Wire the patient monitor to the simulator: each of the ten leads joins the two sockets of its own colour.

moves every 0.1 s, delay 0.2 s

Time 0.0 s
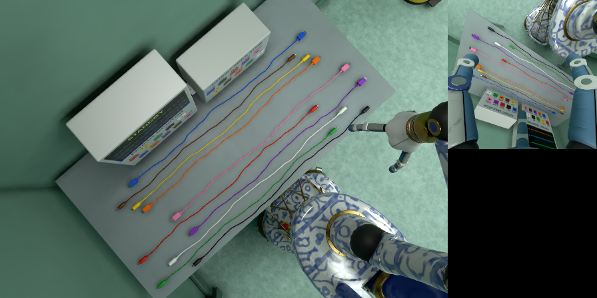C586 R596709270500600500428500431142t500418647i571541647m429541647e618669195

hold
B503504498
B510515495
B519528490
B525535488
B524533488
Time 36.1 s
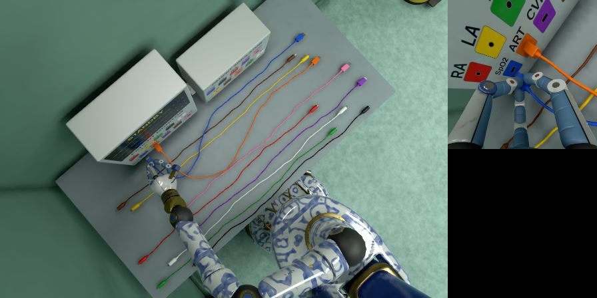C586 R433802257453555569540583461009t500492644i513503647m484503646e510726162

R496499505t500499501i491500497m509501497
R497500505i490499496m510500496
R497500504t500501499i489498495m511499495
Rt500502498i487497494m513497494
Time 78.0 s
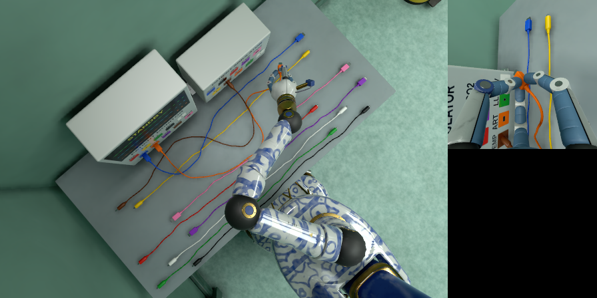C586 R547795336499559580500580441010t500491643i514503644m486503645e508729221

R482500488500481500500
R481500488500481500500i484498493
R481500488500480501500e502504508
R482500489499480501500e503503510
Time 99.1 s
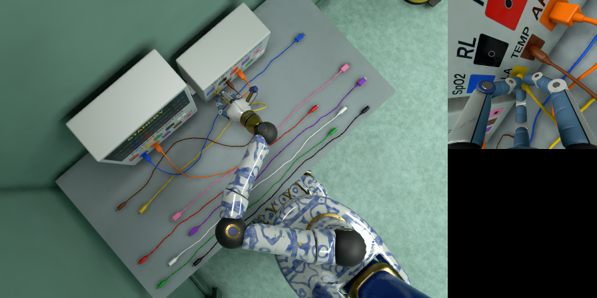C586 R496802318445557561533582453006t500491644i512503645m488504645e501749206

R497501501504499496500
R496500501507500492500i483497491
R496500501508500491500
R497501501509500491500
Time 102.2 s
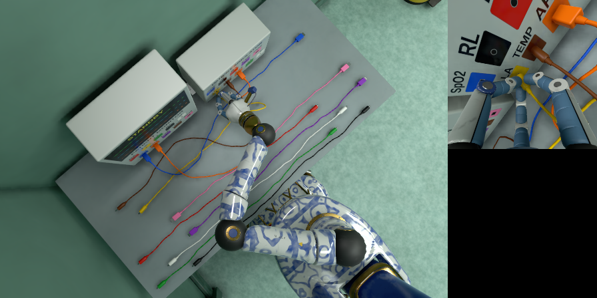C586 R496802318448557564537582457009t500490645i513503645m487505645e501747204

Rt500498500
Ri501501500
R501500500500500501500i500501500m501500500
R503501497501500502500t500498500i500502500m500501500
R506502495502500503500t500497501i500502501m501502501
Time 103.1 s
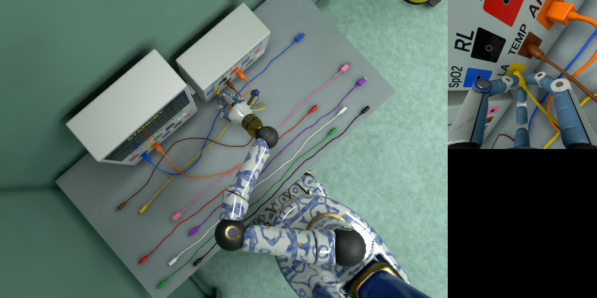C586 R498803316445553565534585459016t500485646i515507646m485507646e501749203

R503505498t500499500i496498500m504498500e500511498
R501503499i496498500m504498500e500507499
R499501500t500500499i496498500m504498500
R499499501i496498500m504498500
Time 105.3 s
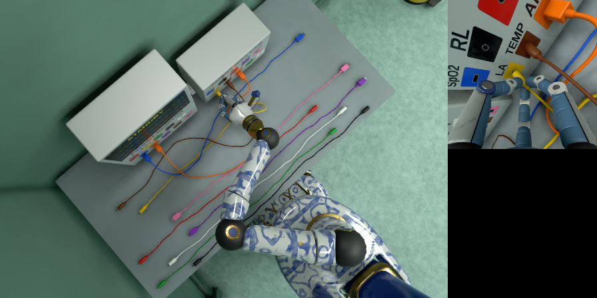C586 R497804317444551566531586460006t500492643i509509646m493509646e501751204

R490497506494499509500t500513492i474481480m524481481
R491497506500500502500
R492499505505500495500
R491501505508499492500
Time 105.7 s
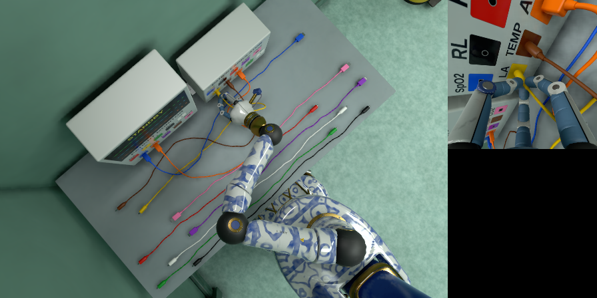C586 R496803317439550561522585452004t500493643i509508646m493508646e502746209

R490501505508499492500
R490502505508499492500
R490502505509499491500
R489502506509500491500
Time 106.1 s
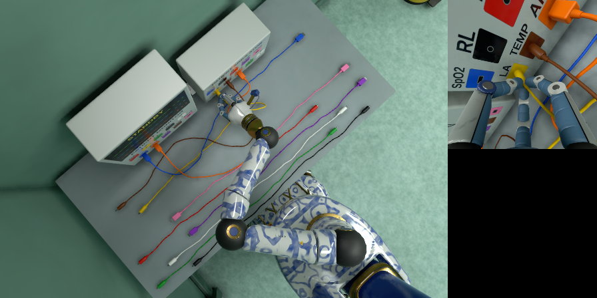C586 R496803317445551566532586461004t500493643i508509646m493507646e501748204

R489502506507500493500
R490502506502499499500
R491502507496499506500
R491501508493499510500
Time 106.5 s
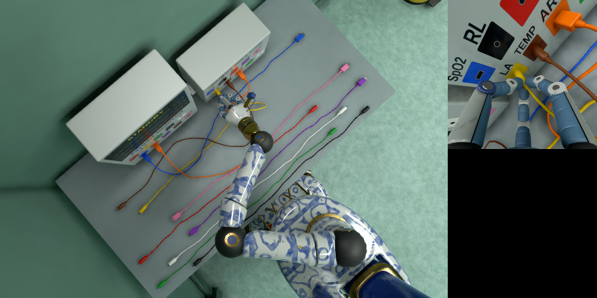C586 R496803317451550571542585469004t500493643i508509646m493507645e500751198

R491501508494499509500
R491501507497499506500
hold
hold
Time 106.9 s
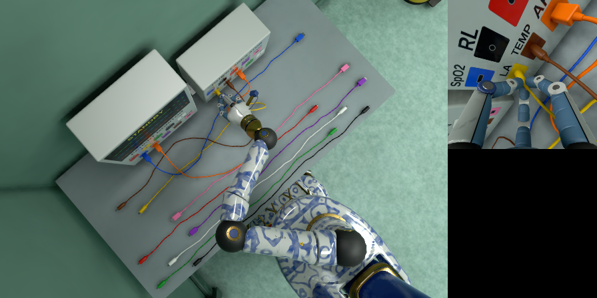C586 R496803317445550567533586462004t500493643i509509646m493508645e501747203

Ri475482481m523483482
R491500506t500507496i482486487m516487488
R491499506t500494501i499495496m499497497
R492498505t500484504i510502500m488503501
R493498504t500482504i512503501m486504502
R497498501t500488502i511501501m486504502
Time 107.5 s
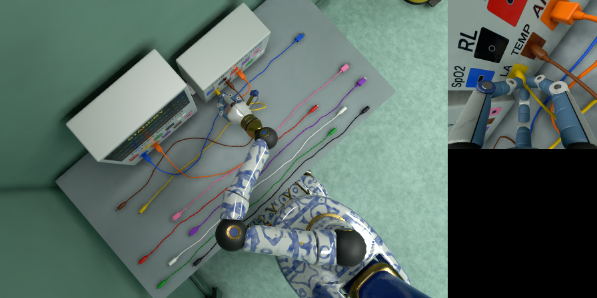C586 R496803317444550566532586461008t500491643i510510645m492509644e501747204

R504497496500500500500i507500500m494502501
R509496491t500500501i502500500e499499493
R514494486t500501500i499499500m501500500e499498491
R520488482500501500500t500501500i497499500e499492487
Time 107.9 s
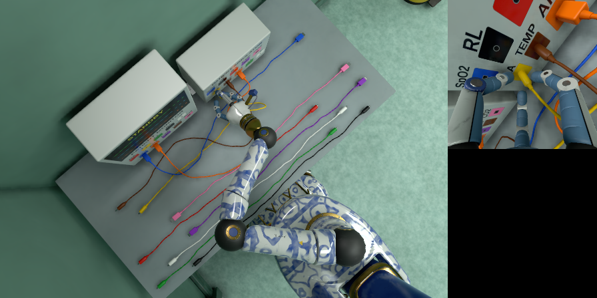C586 R495802317444550566532587462034t500476646i523512646m478512647e501746204

R524473486500504500500e501480488
R526461495499508500500e503472490
R527457506499511500500
R529461513499514499500
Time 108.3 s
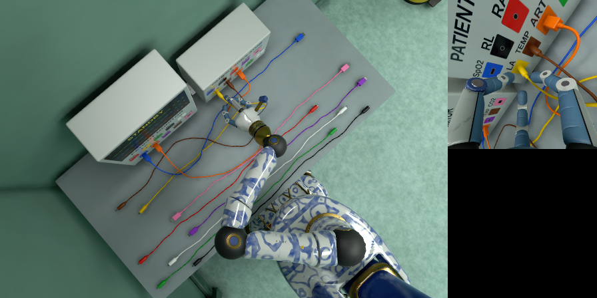C586 R504794311447550568530587460031t500477646i521512646m479512647e501742199

R532475518499517499500e506479503
R535489521498519499500e503491506
R536499523498520499500
R536501523499520499500
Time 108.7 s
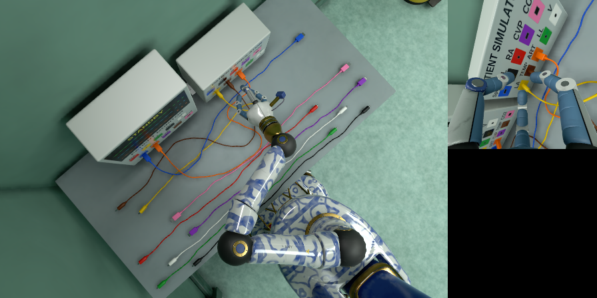C586 R518781316462551577521586453031t500477646i520511646m479512647e503730198

R537501522499520500500
R536501522499520500500e503496516
R533503524499520499500e504495518
R530504527498520499500e507491522
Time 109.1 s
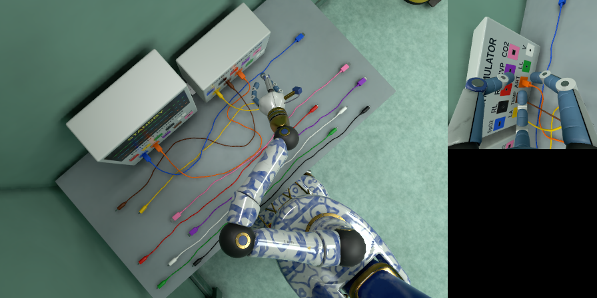C586 R533781326485554583507584447031t500477646i520511646m479512647e504727204

R524507532498521500500e512485529
R519509535498520500500
R515509534498518500500
R513509532499516500500
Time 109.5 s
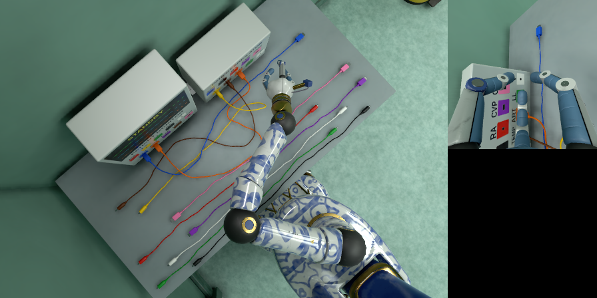C586 R546783338510556582492583445031t500477646i520511646m479512646e507724213

R511507533500516500500e564449556
R510503537501517501500e569464560
R513505539500518501500
R513521538498516501500
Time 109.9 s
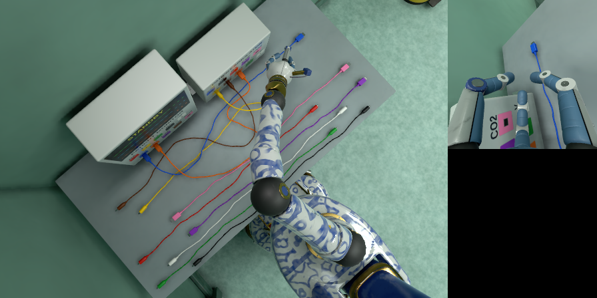C586 R551787352529557577479582447031t500477646i520511646m479512646e524708233

R512534534498512501500
R510536527499508501500
R507531518500504500500
R503523512
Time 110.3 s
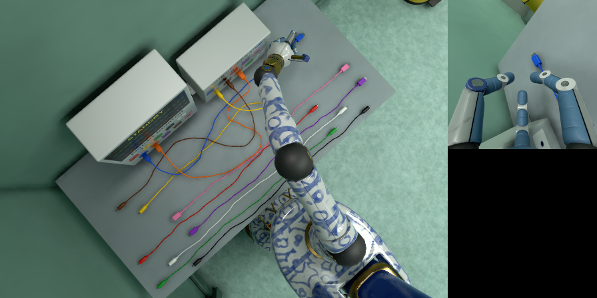C586 R557797367544559568468581451031t500477646i520511646m479512646e540714254

R502516508
R501507503500500500500
R501502500
hold
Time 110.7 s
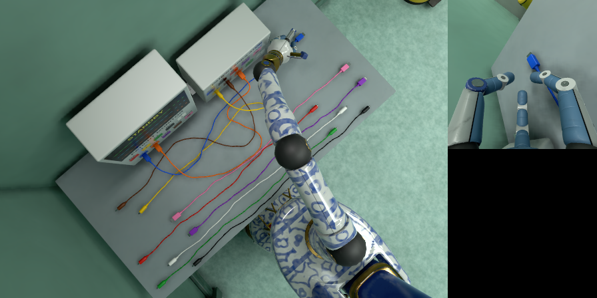C586 R558805371546558567467581452031t500477646i520511646m479512646e542725261

R500500500
R501501501500501500500
R506503502500503501500
R513505504500506501500
R518507505500509500500
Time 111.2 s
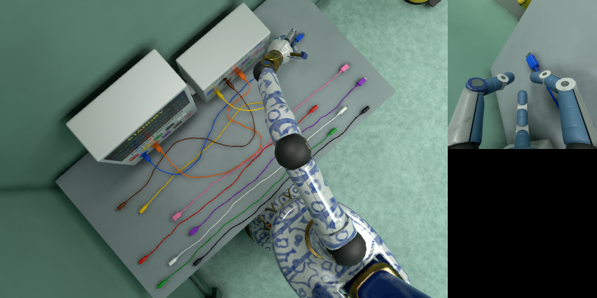C586 R558806371547558566466581452031t500477646i520511646m479512646e542726262

R518510506500509500500
R515511506500507500500
R510510504500504500500
R505509503
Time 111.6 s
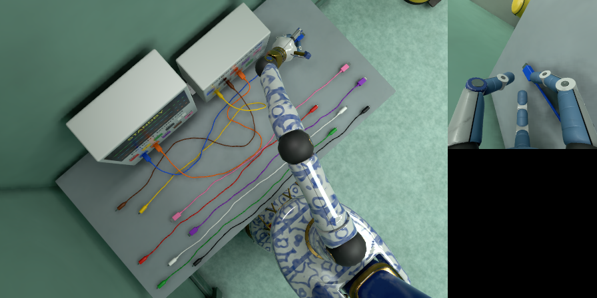C586 R565809373553559561461581456031t500477646i520511646m479512646e545731266

R503507502t500504500i496498500m504498500
R501507501t500510500i491495500m508495500
R500505500t500512500i490494500m510494500
R500504500t500502499i496499499m504498499
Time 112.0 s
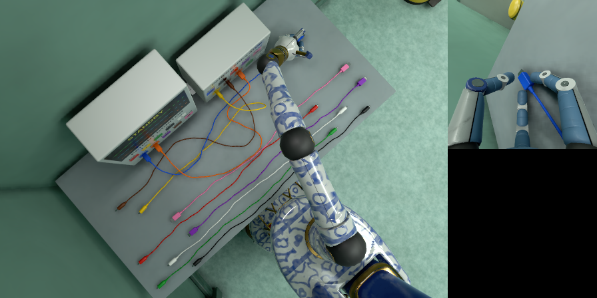C586 R568813375555559559459581457030t500477646i520511647m480512647e547736268

R500504500t500502498i494498496m507498496
Rt500503497i490497494m510497494
R500503500t500505497i490498495
Rt500503498
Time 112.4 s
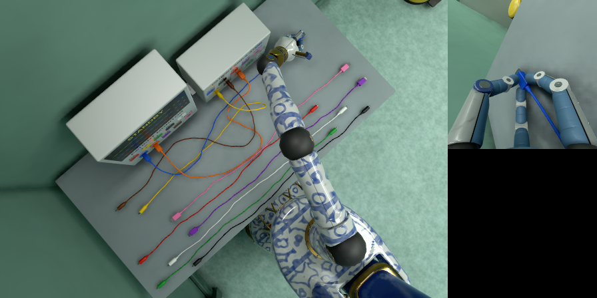C586 R568814375555559559459581458016t500485646i515505646m484506646e547737268

hold
hold
R502495498
R503488496
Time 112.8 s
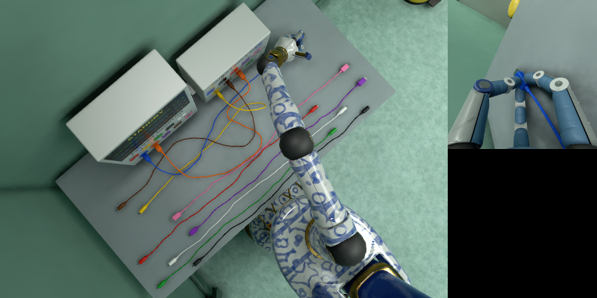C586 R568815375555559559459581458011t500490643i515503645m485504645e547738268

R505477494500499500500
R507468491500498500500
R507458486500496500500e496455482
R502453480500493500500
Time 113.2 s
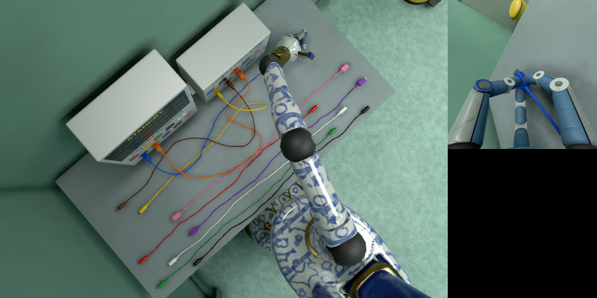C586 R569808373555559560460581457011t500490643i515503645m485504645e547732267

R489461472500488500500
R477472464499484500500
R469481460499481500500
R468485460499481500500
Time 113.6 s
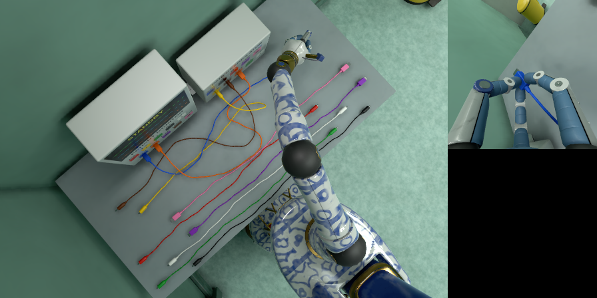C586 R567792363545559567466581452011t500490643i515503645m485504645e544712256

R469488463499482500500e463489451
R472491465499484500500e446514446
R471490464499484500500e439533442
R468485463500482500500e453530444
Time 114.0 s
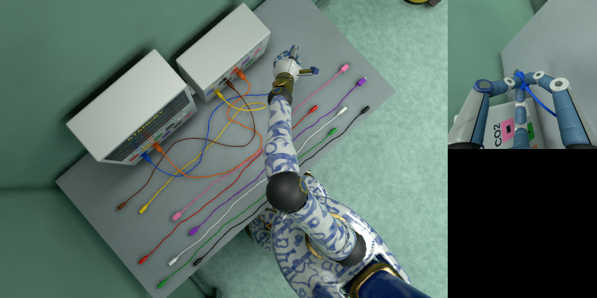C586 R554785348525559576480580444011t500490643i515503645m485504645e532701236

R468484465500480500500e471518453
R468489469500480500500e483511463
R468494473500480500500
R469498476500480500500
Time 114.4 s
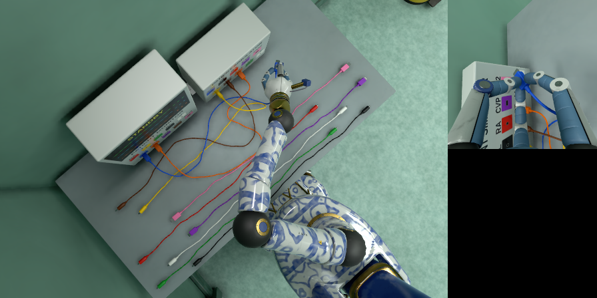C586 R541780333504560580495580440011t500490643i515503645m485504645e513711213

R471499478500480500500
R471501478500480500500e497502488
R470501478499480500500e498501490
R470500478499480500500e500499492
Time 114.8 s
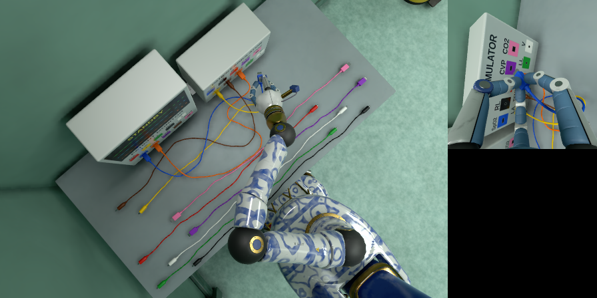C586 R527779322482560578512580441011t500490643i515503645m485504645e510713203

R470500478499480501500e502496494
R471500478499480501500e502495496
R471501479499480500500e502496499
R469503480500480500500e502497501
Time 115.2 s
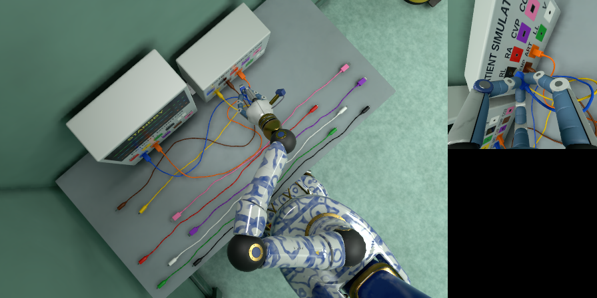C586 R514779313460561569528580446011t500490643i515503645m485504645e509713199

R470509488500484501500e499504506
R474518500499489501500e495512513
R481521508499494500500e493517515
R488517509e495514512
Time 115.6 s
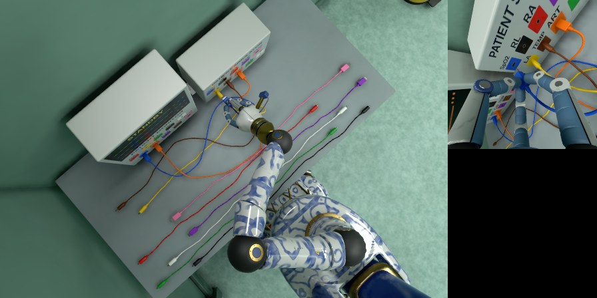C586 R501781306444561557540580454011t500490643i515503645m485504645e509713198

R494510506
hold
hold
hold
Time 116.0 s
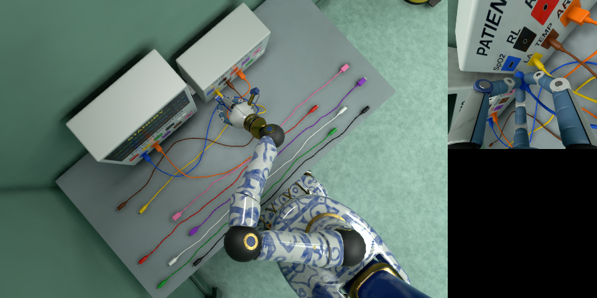C586 R496788309443561555542579455011t500490643i515503645m485504645e507719203

hold
R500500500
R498500501500501500500t500504498i485497493m515496493
R496500501500502499500t500508496i481494489m519493489
R495500502499503498500
R495500503t500505497i480494489m519493489
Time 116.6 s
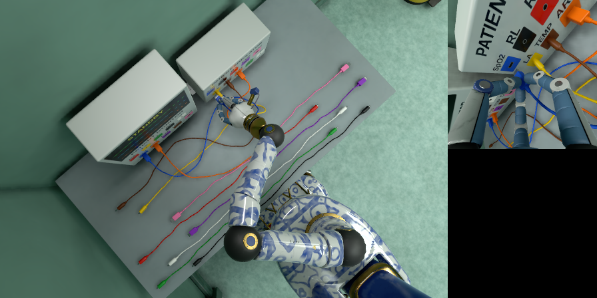C586 R496788309443561555541579455011t500490643i514503645m485504645e507719203

R496500504
R497500505i480495489m519494489
R496500504
R496500504t500504498
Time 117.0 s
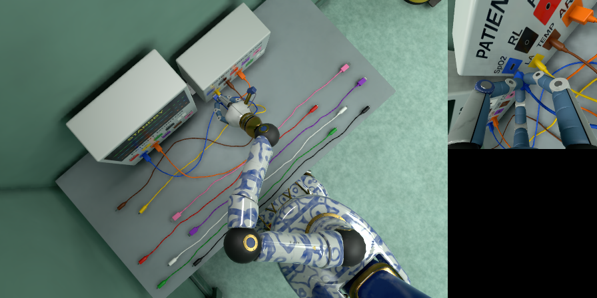C586 R494788310445563556542578453008t500492641i514502644m486504645e507719202

R497500504
R497500505
R497500504m520494489
R497500503
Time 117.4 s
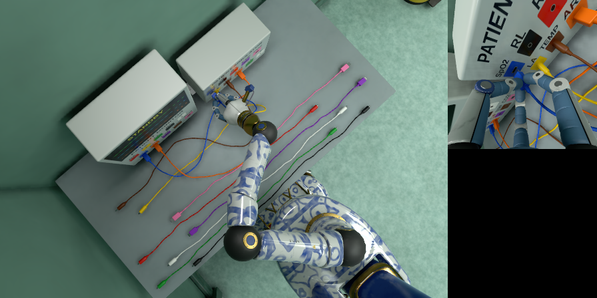C586 R493788312445563556541578453008t500492642i514502644m486504644e507719204

R497500504
R496500504
R495500505
R494501505i479495489
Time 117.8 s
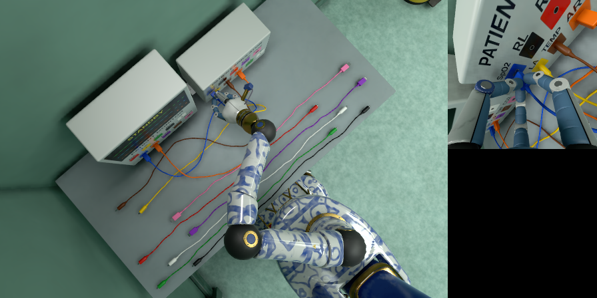C586 R492788313446563556541578453008t500493641i514503644m486504644e507719205

hold
Rt500502499i480495489m519493489
hold
Ri480495489m520493489
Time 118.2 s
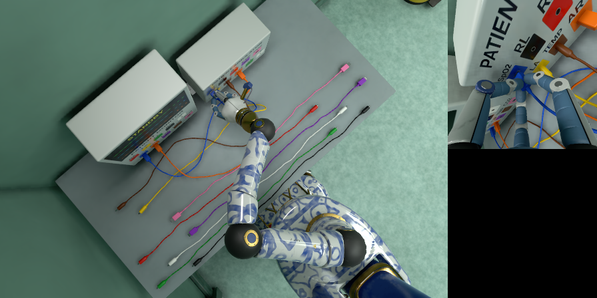C586 R491788314446563556542578453008t500494641i514503644m486505644e507719205

R496501504500500501500i479495488
R496501504498500503500
R497501504497500504500i479495489m519493489
R496501503501498499500t500501500
R495501503506497493500
R493501502504503496500m520492489
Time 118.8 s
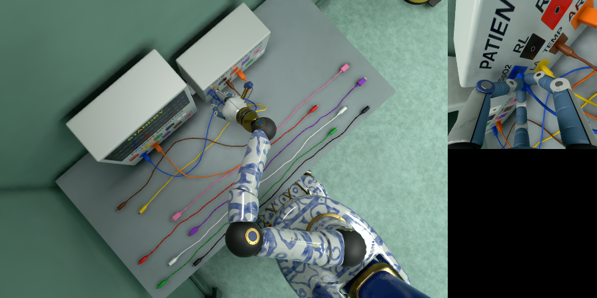C586 R491788314444562554539578451008t500494641i514504644m486506644e508718207

R493501502499508502500i479495489
R496501504495501503500
R498501506495492502500m520493489
R498501505502494501500
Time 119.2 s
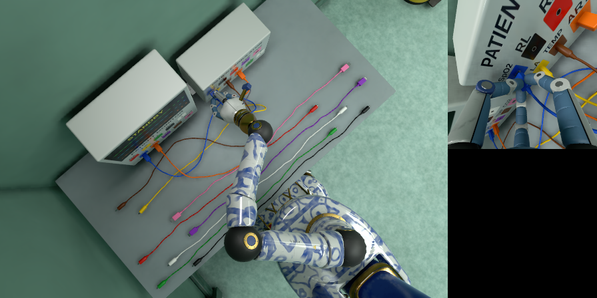C586 R491788314448563558541578452008t500494641i514504644m486505644e507719203

R495503503508501500500
R494502501505503500500
R495501503499502500500
R496500504497500501500
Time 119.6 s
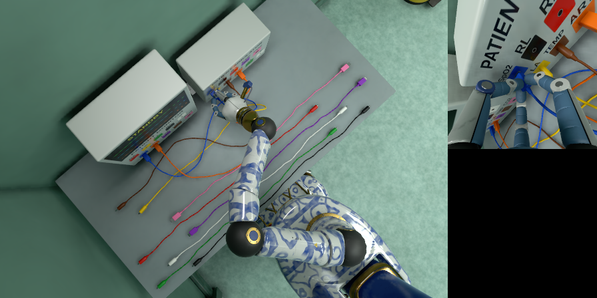C586 R491788314444562555542578454008t500494641i514504644m486506644e508718206

hold
hold
hold
R496501504498500503500i479495488
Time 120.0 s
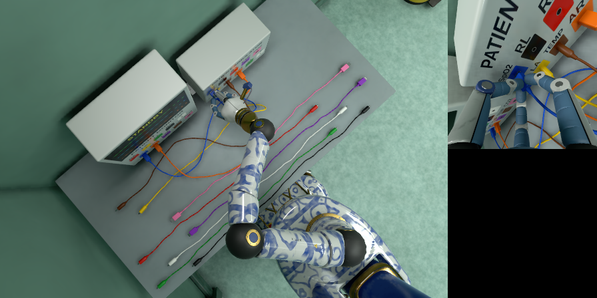C586 R491788314446562556541578453008t500494641i514504644m486506644e508717206

R496501504496499504500
R496502504501498499500t500500501
R495501504506497493500
R493501502504503496500
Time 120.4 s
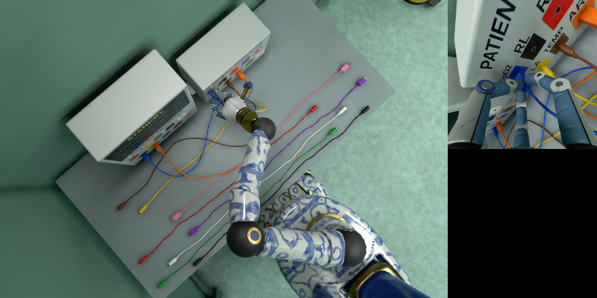C586 R491788314444562554539578451008t500494641i514505644m486506644e509716207

R493501502499508502500
R495501504495501503500t500499500m521493489
R498501507495492502500
R498502506502494501500
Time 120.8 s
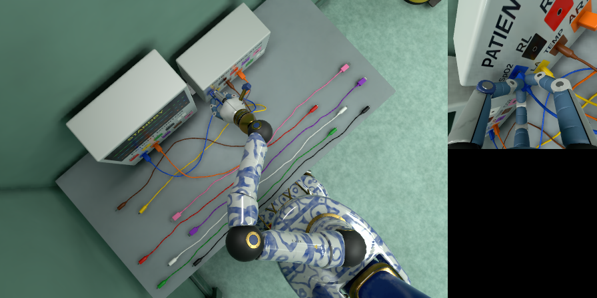C586 R491788314448563558540578452008t500494641i514505644m486506644e508717204

R495503503508501500500m521494489
R493502502505503500500i479495489
R495500504499501500500
R496500504497500500500m522494488
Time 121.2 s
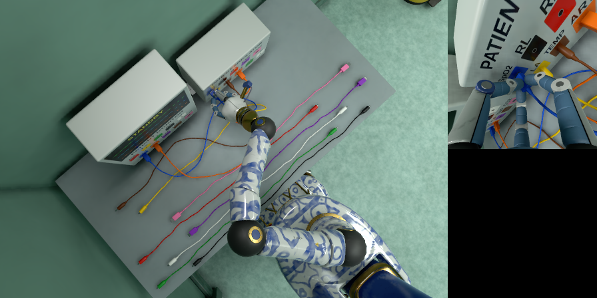C586 R491788314445561557542579455008t500494641i514505644m486506644e509717206

hold
R497501502
hold
hold
